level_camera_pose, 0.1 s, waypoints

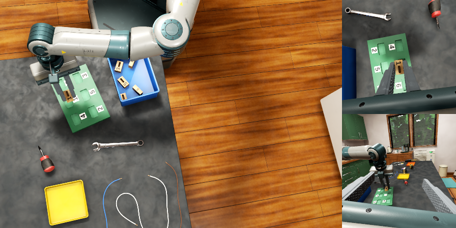R -410 999 596, 42 7 -90, -89 24 -40, 128. L -189 1186 370, 14 95 -28, -91 1 -41, 21. Camera 2084, 12 96 26, 99 -12 0
R398750399542507410411524460128 L453796343514595472409501459021

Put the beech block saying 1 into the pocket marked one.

R398750399543507410411524460128 L451805341514595472410500456013
